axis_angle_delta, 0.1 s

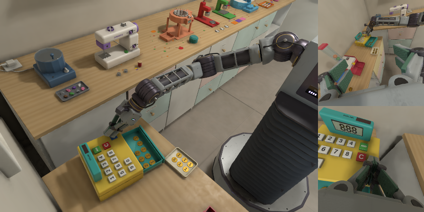R 802 -535 108, 67 -18 -72, -27 -96 -1, 0. L 457 81 383, 39 -79 -47, -90 -44 -1, 112. Camera 1072 -66 818, -53 -45 -72, -71 70 8

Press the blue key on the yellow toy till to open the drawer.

right position: 0.0 0.0 0.2; rotation: 0.23 0.96 -0.18 0.3
left position: 0.0 -0.1 0.0
